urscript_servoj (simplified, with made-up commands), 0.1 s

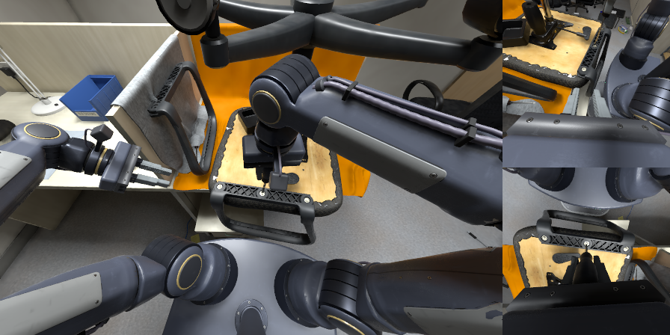R joints -67 10 -10 97 -13 86 -134, 268 7 232, 10 3 -99, -22 98 1, 27. L joints -10 -26 -38 115 15 87 78, 244 276 190, 20 -74 -65, -97 -26 0, 26. Torso joints 318. Base. Head 9 54. Camera 42 12 571, 57 9 -81, 15 -99 0
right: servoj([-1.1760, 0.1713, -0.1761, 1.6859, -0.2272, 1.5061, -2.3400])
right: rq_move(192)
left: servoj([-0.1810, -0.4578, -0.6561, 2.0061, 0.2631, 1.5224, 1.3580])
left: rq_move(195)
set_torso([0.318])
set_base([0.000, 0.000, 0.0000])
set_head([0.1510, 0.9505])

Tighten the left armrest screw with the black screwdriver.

right: servoj([-1.1771, 0.1693, -0.1763, 1.7006, -0.2322, 1.4922, -2.3261])
right: rq_move(255)
set_head([0.1495, 0.9506])
